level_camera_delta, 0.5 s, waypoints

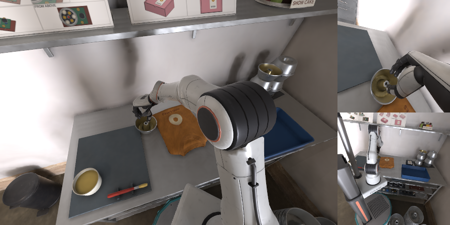R -151 671 520, 0 100 -1, -83 1 56, 40, tips 21 36 177, 33 97 179, 9 97 178, -14 57 94, -30 55 85. Base. Head 26 50. Camera 1645, 0 77 64, 100 0 0

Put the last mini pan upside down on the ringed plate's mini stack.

R507556497495500512499t500500500i500499499m500500500r500500500l500500500 B500500500
